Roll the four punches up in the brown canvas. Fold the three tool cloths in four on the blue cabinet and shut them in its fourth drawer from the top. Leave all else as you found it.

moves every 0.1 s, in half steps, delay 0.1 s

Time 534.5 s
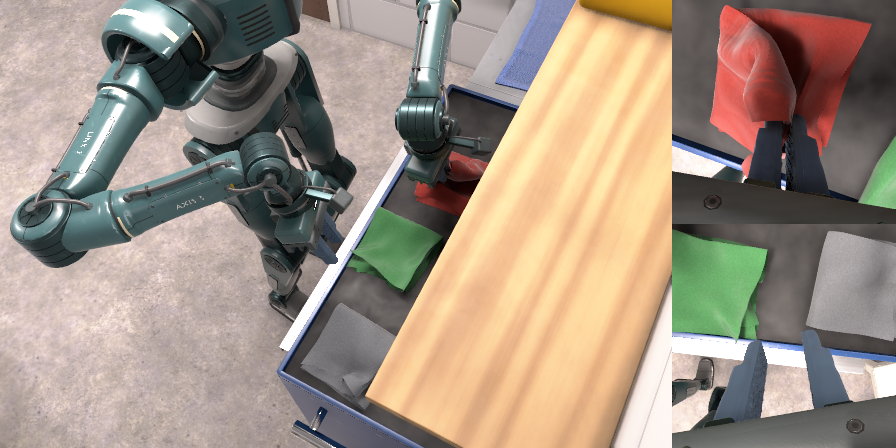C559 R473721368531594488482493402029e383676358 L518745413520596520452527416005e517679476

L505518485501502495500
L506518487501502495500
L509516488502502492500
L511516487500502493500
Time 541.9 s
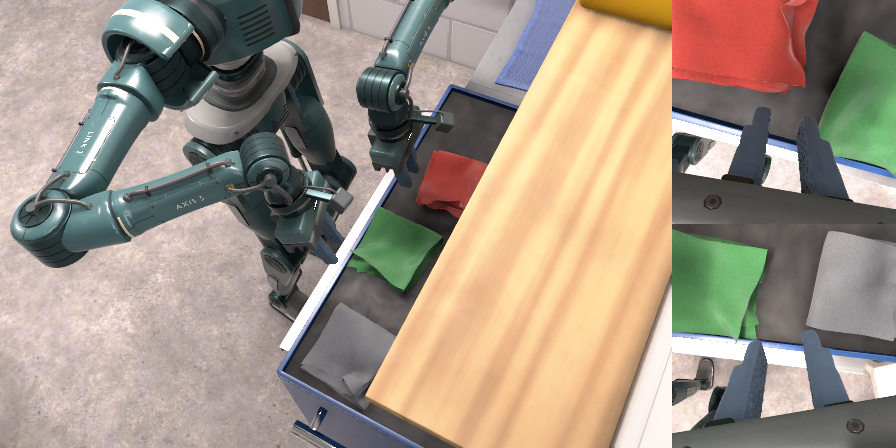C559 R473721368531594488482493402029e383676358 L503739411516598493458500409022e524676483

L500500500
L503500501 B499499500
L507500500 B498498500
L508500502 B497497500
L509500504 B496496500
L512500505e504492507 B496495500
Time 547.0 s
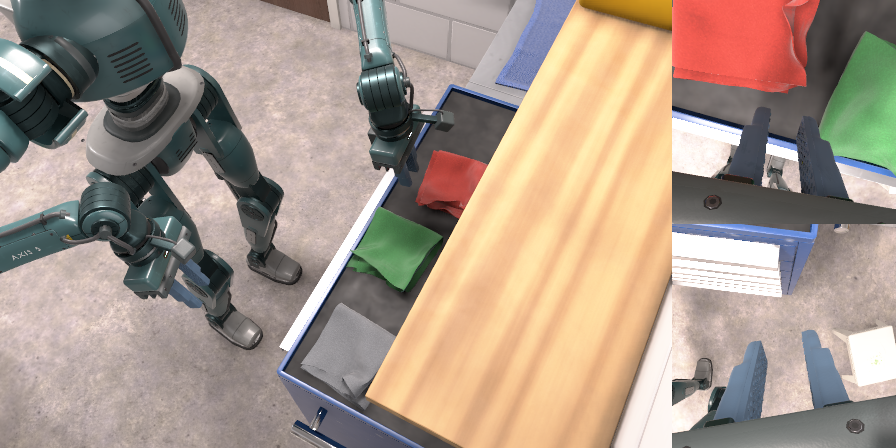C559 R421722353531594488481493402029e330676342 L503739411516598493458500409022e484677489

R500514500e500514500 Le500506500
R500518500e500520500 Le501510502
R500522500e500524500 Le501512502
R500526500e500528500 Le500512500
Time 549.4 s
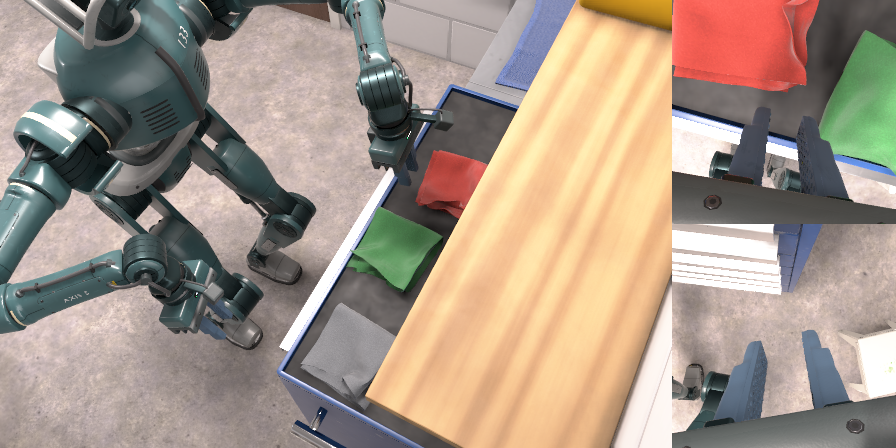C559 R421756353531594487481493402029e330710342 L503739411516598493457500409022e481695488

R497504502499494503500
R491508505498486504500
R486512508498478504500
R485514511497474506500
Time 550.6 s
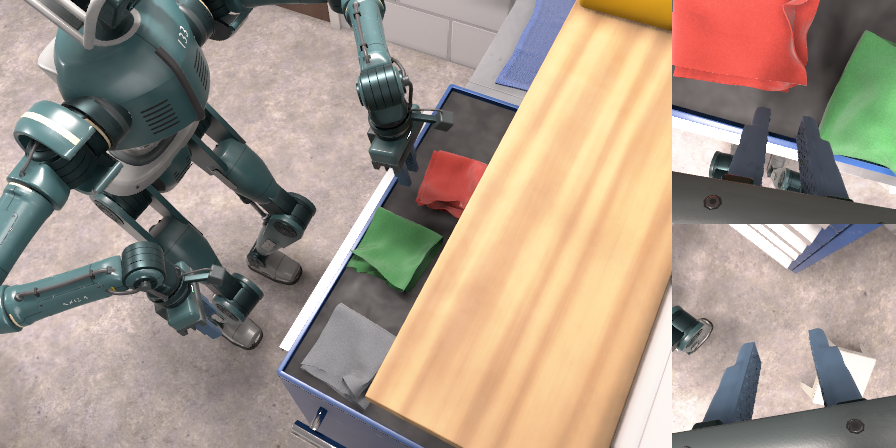C559 R413765358523597496537488408039e327712344 L503739411516598493458500409022e481695488

R492518507497472506500
R494518506497470506503
R495518503497470506500
R495518503497470506500
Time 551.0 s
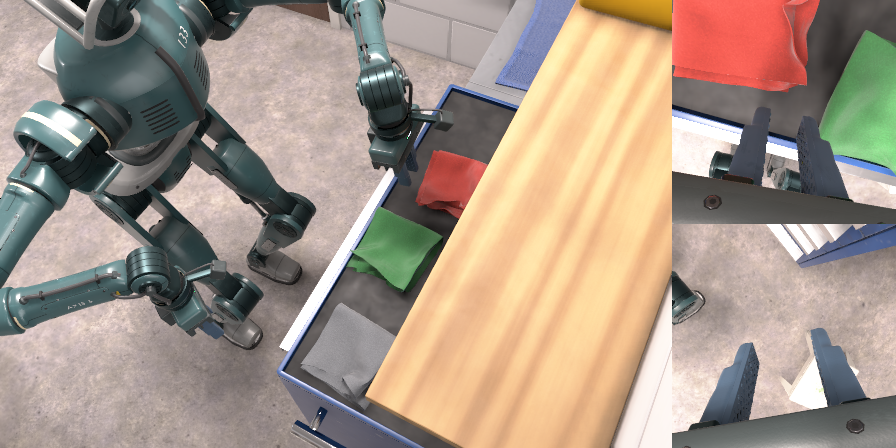C559 R412769359519598499557488419042e328713343 L503739411516598493458500409022e481695488

R498520504499470505500
R498520504499472505500
R498518504499472505500
R498518504498470504503
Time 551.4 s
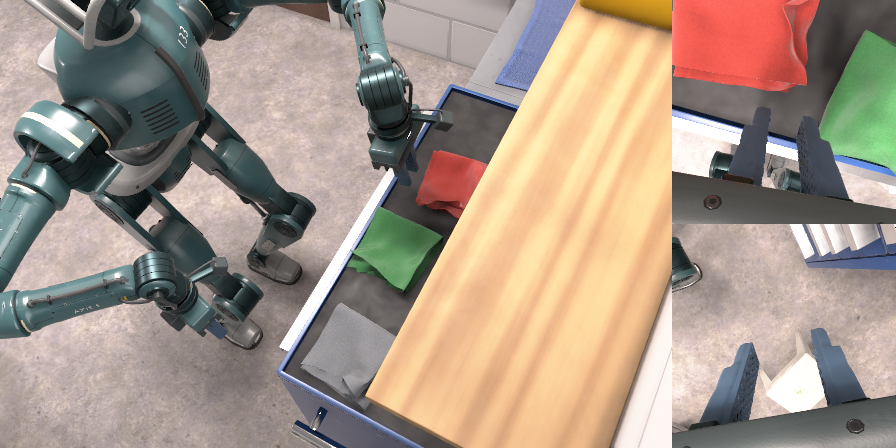C559 R411773360514599501575490434042e329713343 L503739411516598493458500409022e481695488

R498520504496470505500
R498520504497470506500
R498520504499470505500
R499520503499472505500
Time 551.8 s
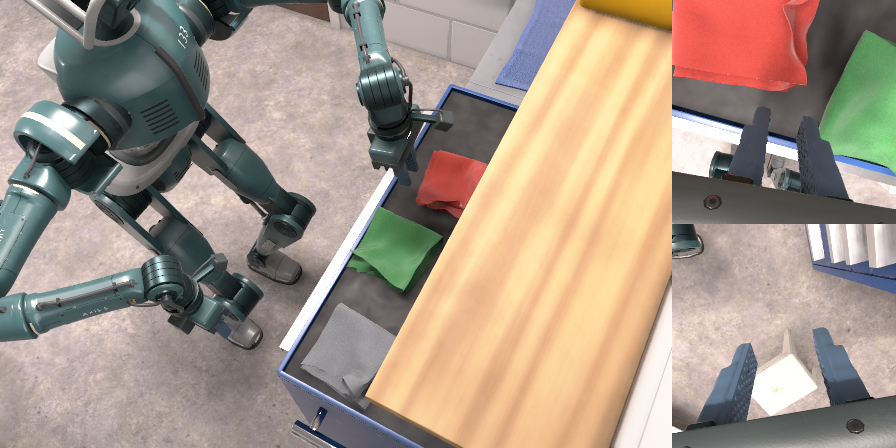C559 R411778360510599502588492454045e332714342 L503739411516598493458500409022e481695488

R501516502498478504500
R501512502499484503500
hold
R498502501500498500500
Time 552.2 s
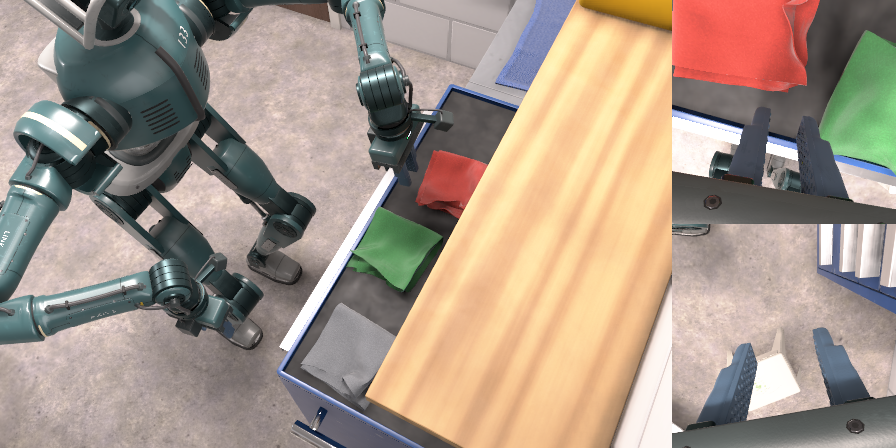C559 R411781361508600502594493465045e334715341 L503739411516598493458500409022e481695488

hold
R500500500
R503502501499500498503
R505520504497498495500
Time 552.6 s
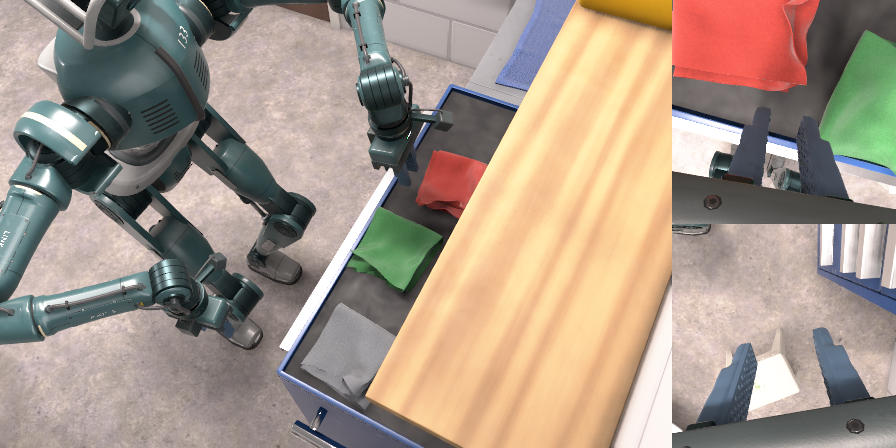C559 R411781361509600502594493466048e333715341 L503739411516598493458500409022e481695488

R508542507493496488500
R515562510489496481500e497510499
R516576512487494473500e498510501
R519578512486492471500
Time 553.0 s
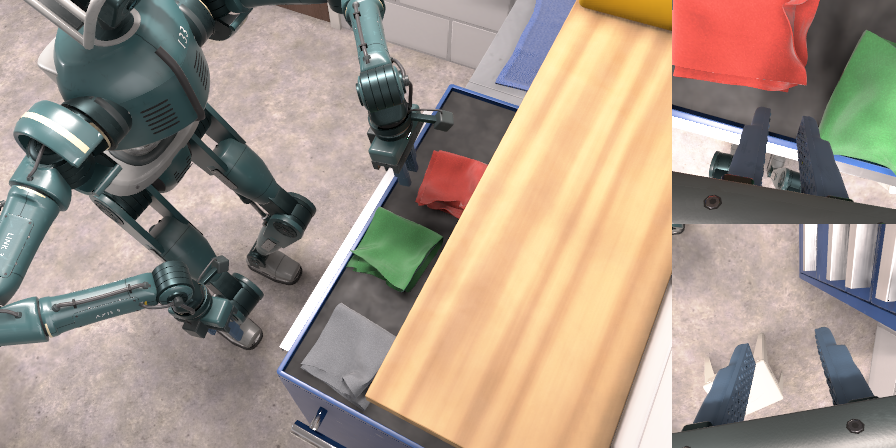C559 R414794363522597495593477470048e334717342 L503739411516598493458500409022e481695488

R519572512486492471503
R518562511489494469500
R518554508491494468500
R518550503491494468500
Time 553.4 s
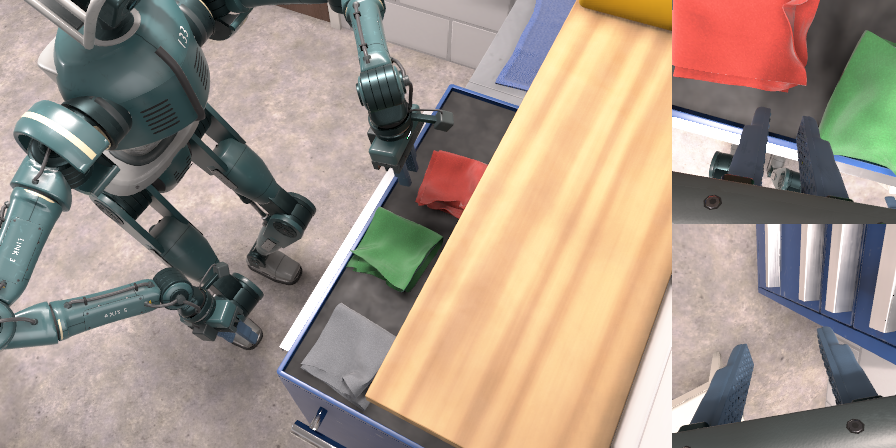C559 R418809365544589488586454478051e335722342 L503739411516598493458500409022e481695488

R520546502493494467503
R522542501493494467500
R522538501493494467500
R523536500493494467500
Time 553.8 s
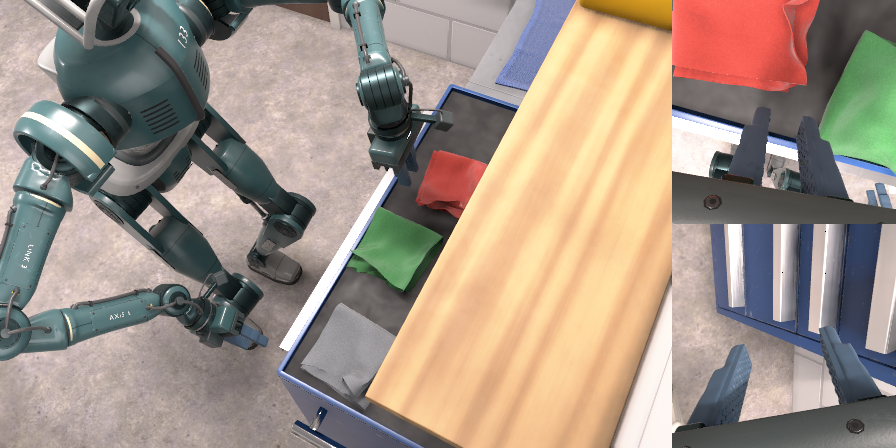C559 R422819366565575486573434484054e336730343 L503739411516598493458500409022e481695488

R523534500491494468500
R523530500491496468500
R522528499493498467500
R522528499494498466500
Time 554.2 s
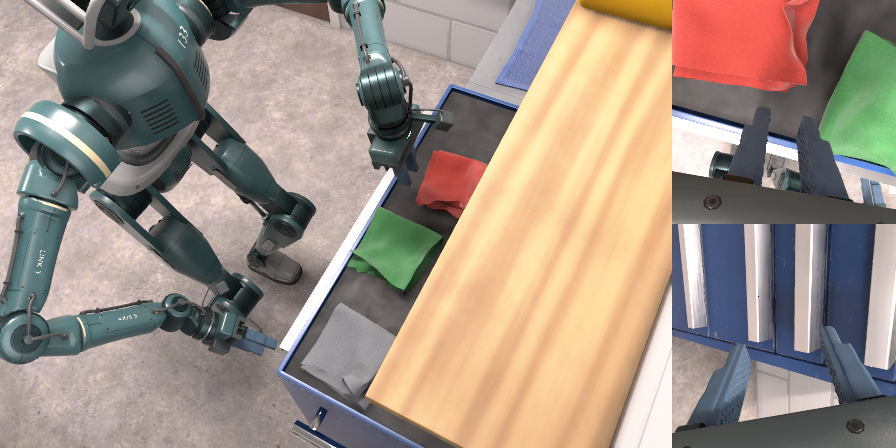C559 R427826366581557485556418490054e337741346 L503739411516598493458500409022e481695488

R524528498494498466500
R527526498494498466500
R527522498494500466500
R528522496493500467500
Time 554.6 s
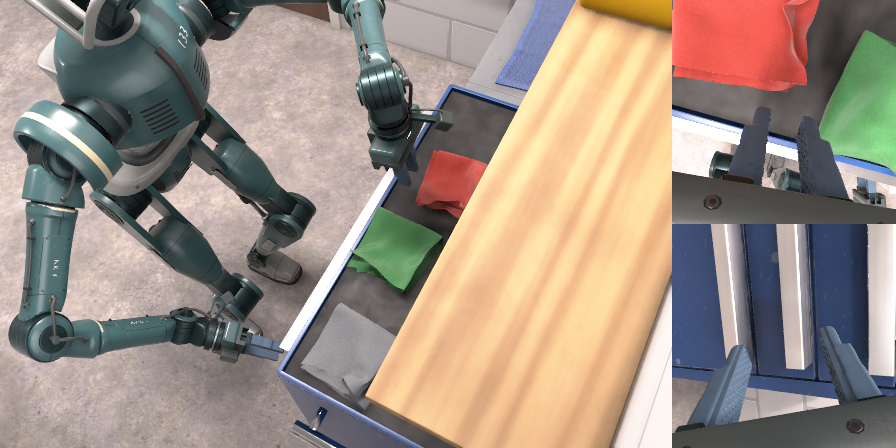C559 R434833365594530483530405495054e341754352 L503739411516598493458500409022e481695488

R531520494493500467500
R535518493495500468500
R540518493496500470500
R537512492495500475500
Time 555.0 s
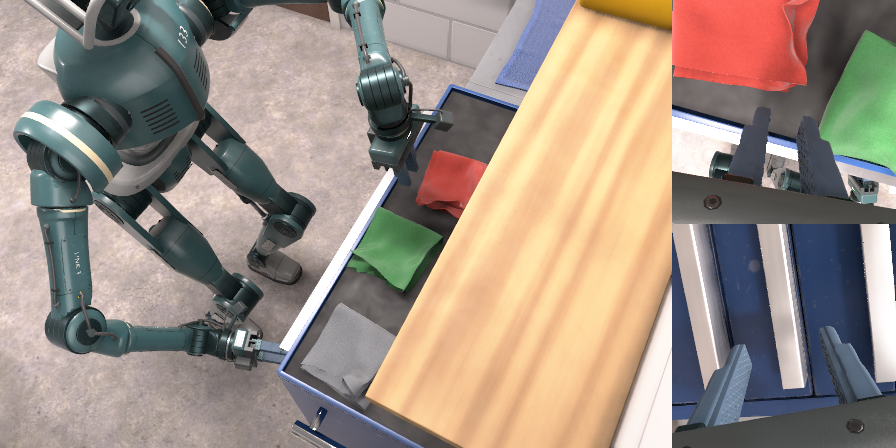C559 R441837364598509482508400498054e351766360 L503739411516598493458500409022e481695488

R528508493494500482500
R516504495498500492500
hold
R501500497
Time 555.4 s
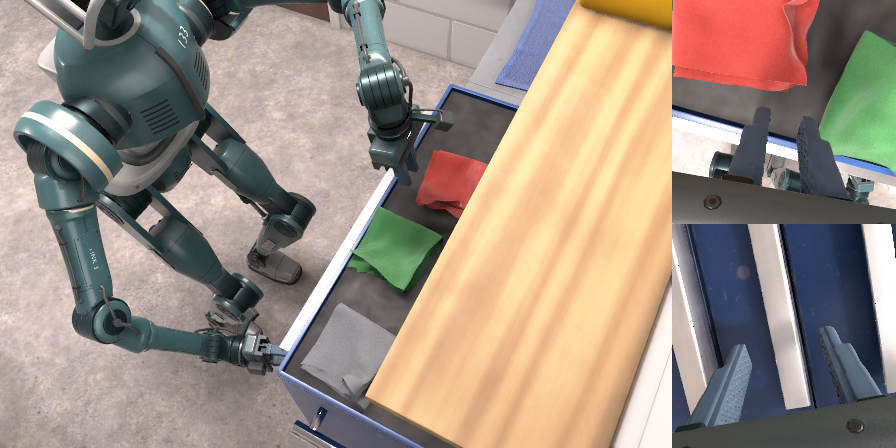C559 R445837363598500482500400500054e356771364 L503739411516598493458500409022e481695488

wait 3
R502500499
R506502499
R511502498
R512500500
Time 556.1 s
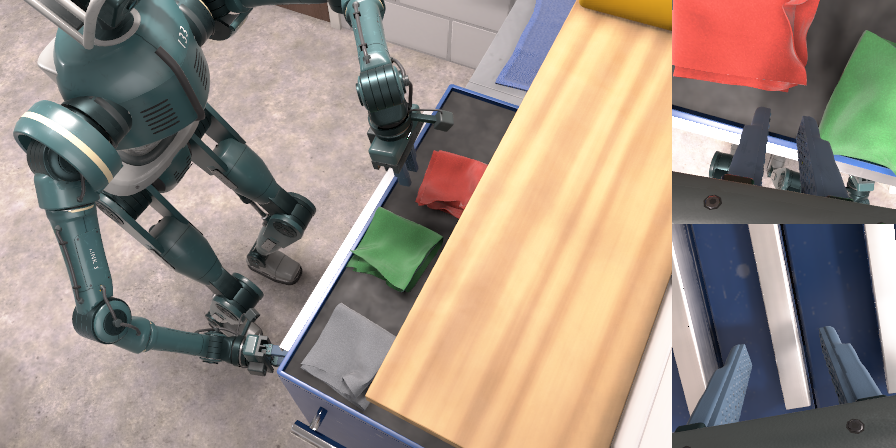C559 R446838363598500482500400501054e357771365 L503739411516598493458500409022e481695488

R512500500
R511502498
R510502497
R511502498
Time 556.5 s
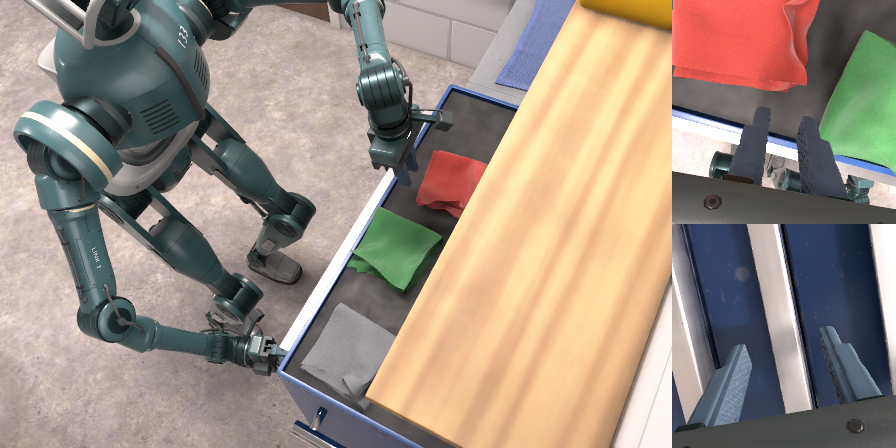C559 R448838362598500482500400500054e359771365 L503739411516598493458500409022e481695488

R512502500502500499497
R511502498
R511500496
R512500497
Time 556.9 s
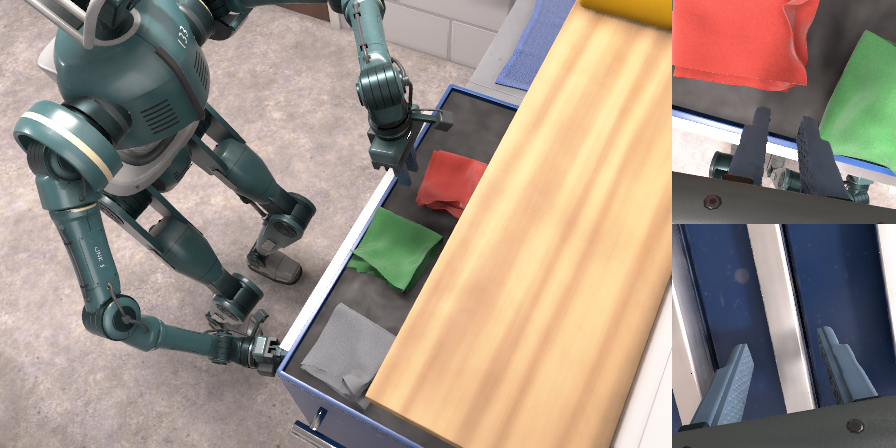C559 R451838362598500482500400500051e361772366 L503739411516598493458500409022e481695488

R511500498
R511500498
R511500498
R511500498
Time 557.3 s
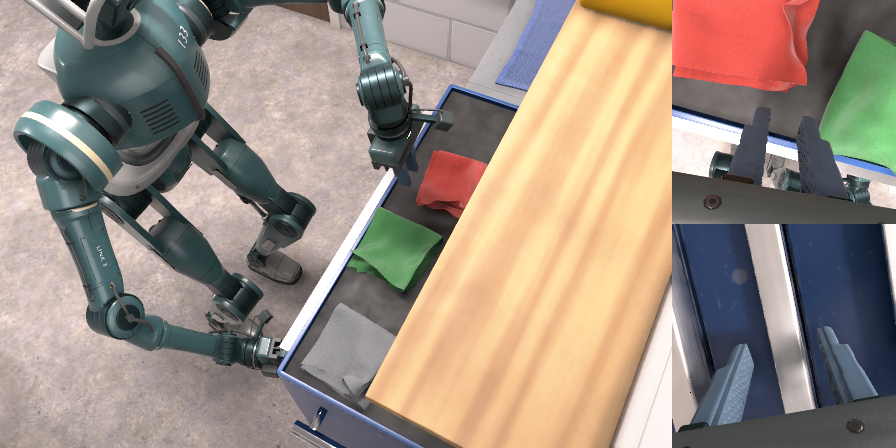C559 R453838362598500482500400500051e362772367 L503739411516598493458500409022e481695488

R511502498500500500496
R511502498
R511500498
R511500498
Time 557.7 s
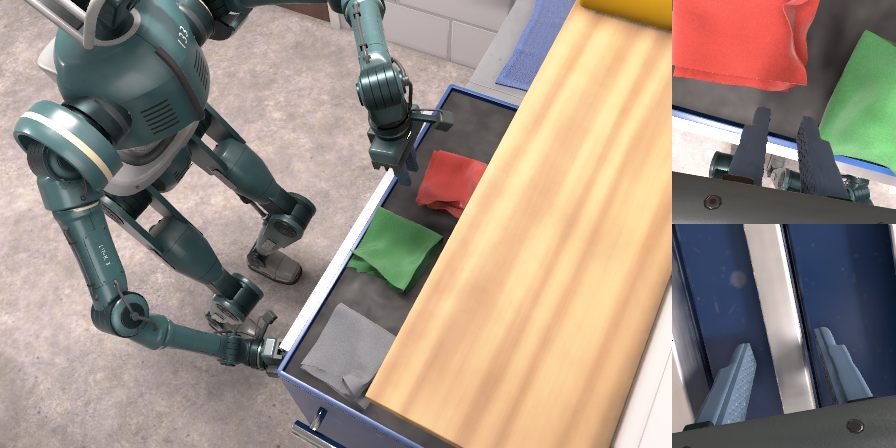C559 R456838361598500482500400500047e364773368 L503739411516598493458500409022e481695488

R511500496
R511500496
R511500498500500500497
R509500499
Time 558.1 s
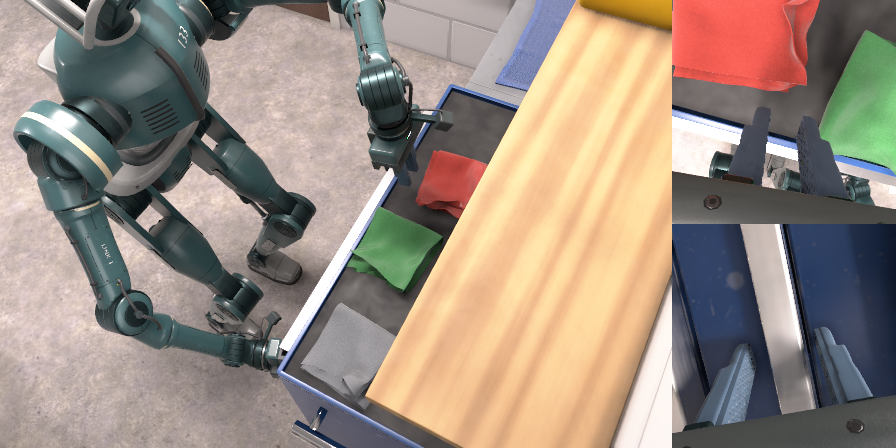C559 R458838361598500482500400500047e366773369 L503739411516598493458500409022e481695488

R506500499
hold
hold
hold
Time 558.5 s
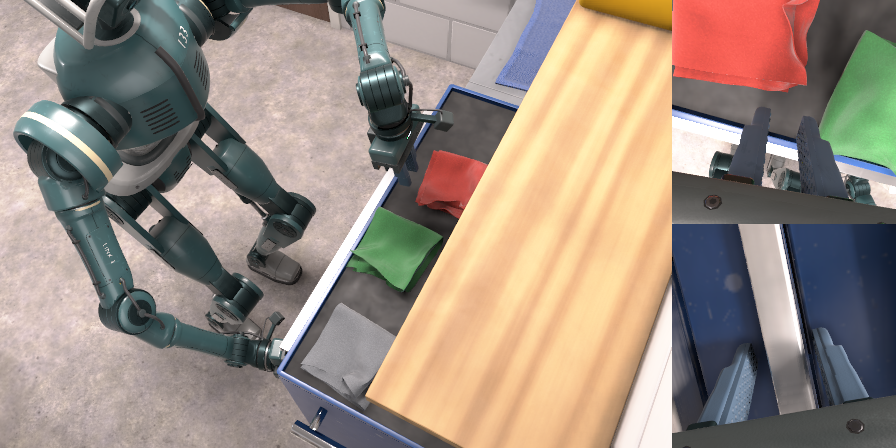C559 R459838360598500482500400500044e367773369 L503739411516598493458500409022e481695488

hold
hold
R500500500500500500460
R500500500500500500460
R500500500500500500462
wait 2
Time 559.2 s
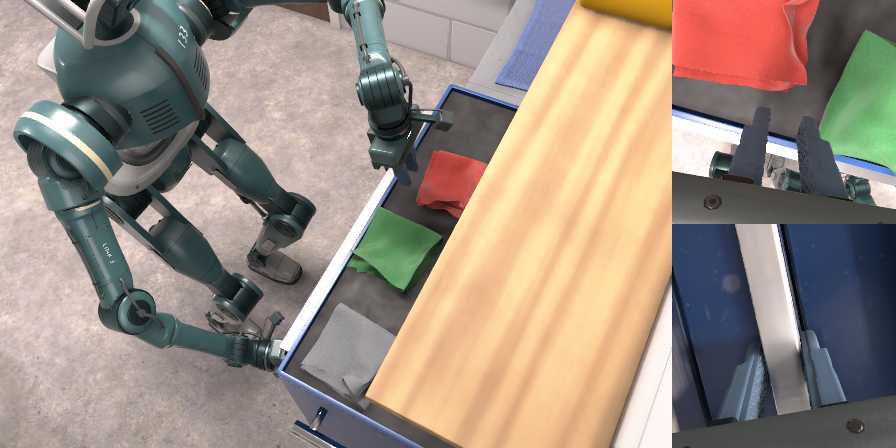C559 R459838360598499482499400500024e367773369 L503739411516598493458500409022e481695488

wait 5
R498506501
R495504503
R491504505
R486502508
R483502510
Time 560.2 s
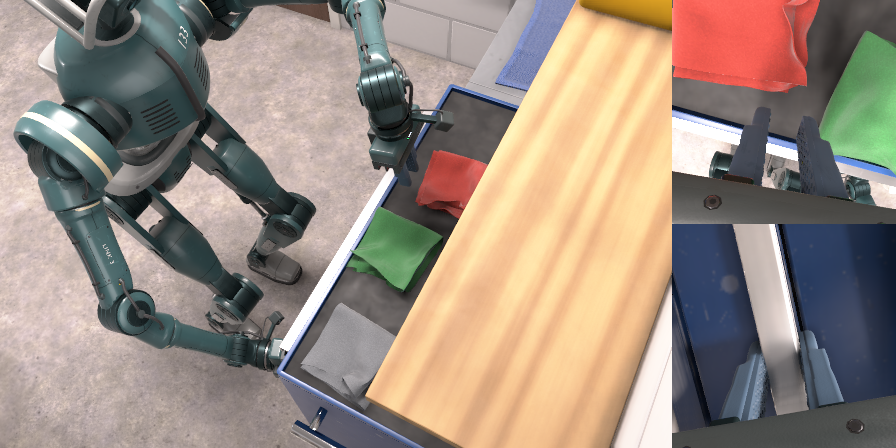C559 R459838361598499482499400499024e366773368 L503739411516598493458500409022e481695488

R481502511
R479502512
R478502513
R478502513
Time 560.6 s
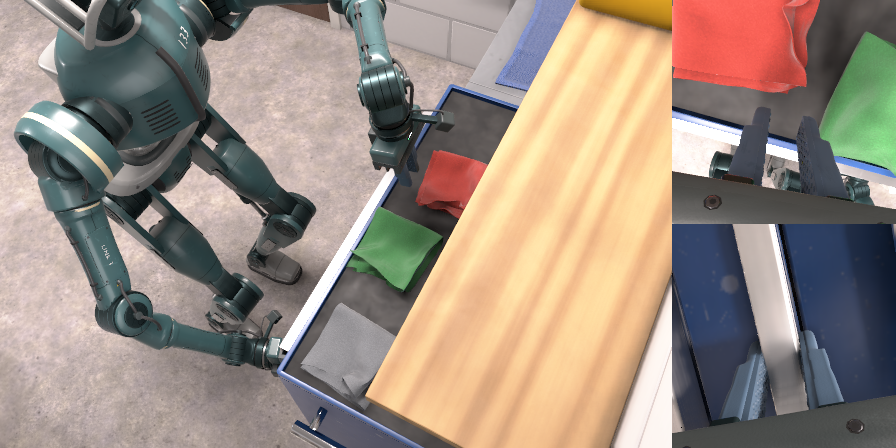C559 R457838361598499482499400499024e364773368 L503739411516598493458500409022e481695488

R479502512
R481502511
R484502509
R486502508
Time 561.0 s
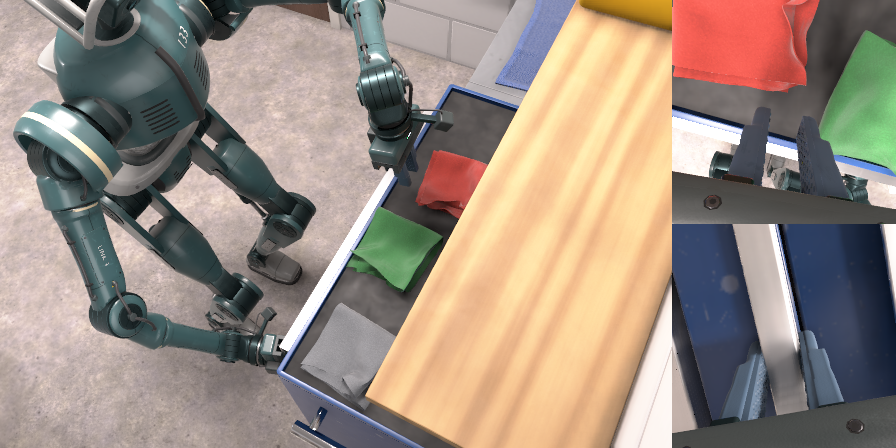C559 R454838363598500482499400499024e362773367 L503739411516598493457500409022e481695488

R486502508
R488502507
R490502506
hold
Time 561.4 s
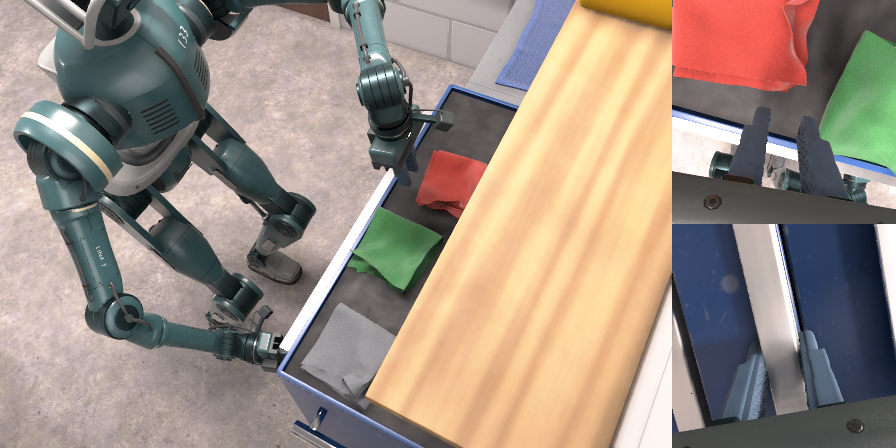C559 R452838364598500482499400499024e361773367 L503739411516598493458500409022e481695488

hold
R495502503
hold
R493502504
R490502506
R483500510
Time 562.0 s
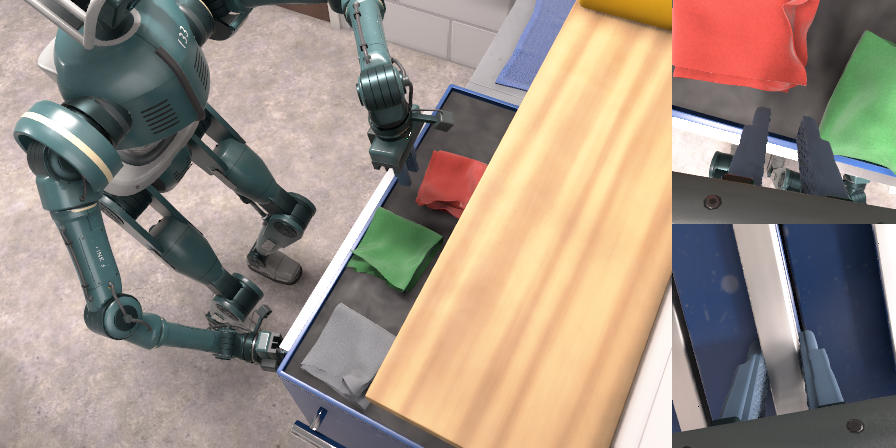C559 R452838365598500482499400499024e360773367 L503739411516598493458500409022e481695488

R472500516e486494492
R464500521
R462500522
R462500522
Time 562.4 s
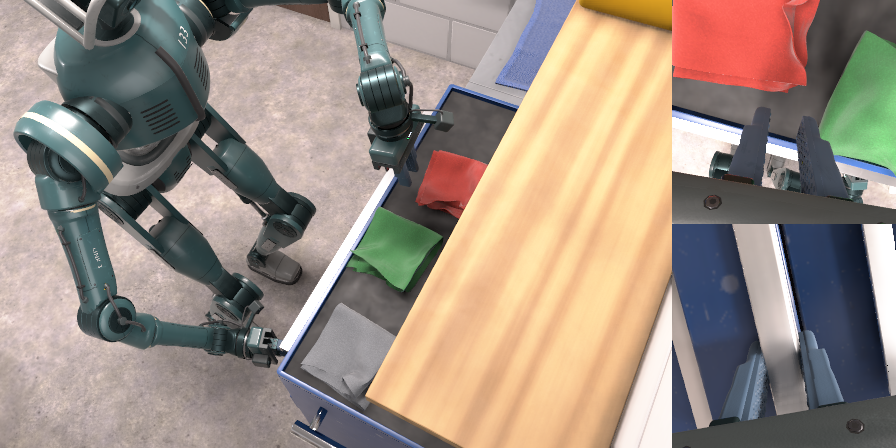C559 R445838368598500482500400499024e356772366 L503739411516598493458500409022e481695488

R462500522
R462500522
R463500524
R463498524
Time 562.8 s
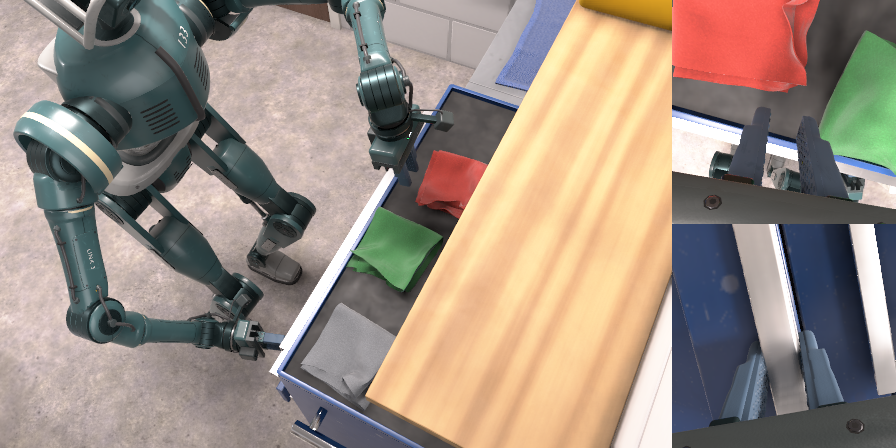C559 R438838373598500482500400499024e351771365 L503739411516598493458500409022e481695488

R463498524
R463498524
R463498524
R465498523
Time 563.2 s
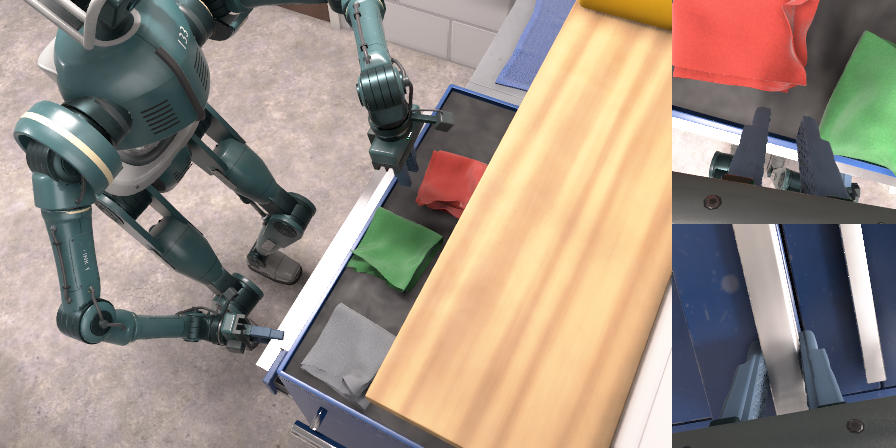C559 R430838377598500482500400499024e347771365 L503739411516598493458500409022e481695488

R463498524
R463498524
R463498524
R465498523
